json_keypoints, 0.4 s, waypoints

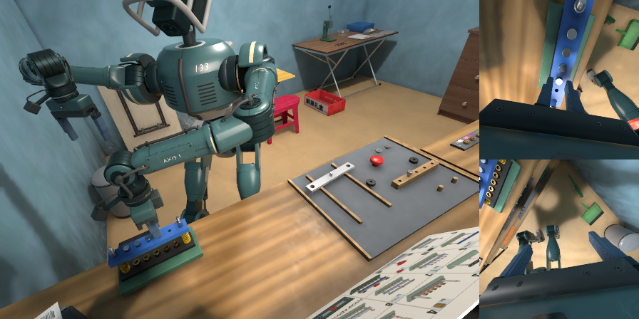R 329 -255 310, 0 0 -100, 0 -100 0, 110. L 504 -7 130, 1 0 -100, -79 -62 -1, 24. Base. Camera 822 352 623, -76 -24 -60, -20 97 -13
{"right": {"points": [329.4, -254.8, 429.9, 329.4, -189.8, 309.9, 329.5, -319.8, 309.9]}, "left": {"points": [502.8, -6.7, 250.3, 486.7, -20.2, 130.2, 521.0, 6.7, 130.5]}, "base": [0.0, 0.0, 0.000]}

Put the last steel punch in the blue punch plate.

{"right": {"points": [329.3, -254.7, 430.0, 329.3, -189.7, 310.0, 329.4, -319.7, 310.0]}, "left": {"points": [481.4, 60.1, 292.0, 464.2, 45.3, 171.9, 500.8, 74.1, 172.1]}, "base": [0.2, -0.3, 0.000]}
